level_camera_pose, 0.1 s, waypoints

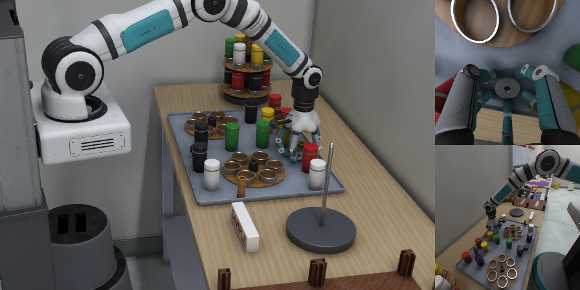R 269 855 1611, 0 100 0, 45 0 89, 58, tips 0 -37 147, 35 -11 146, 22 30 146, -22 30 146, -35 -11 147. Base. Camera 873, 1 46 89, 100 -3 0
R567714653500600500545500589058t500500500i500500500m500500500r500500500l500500500 B500500500

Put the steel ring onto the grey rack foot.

R567714653500600500544501590054t500504500i497501500m498498500r502497500l503501500
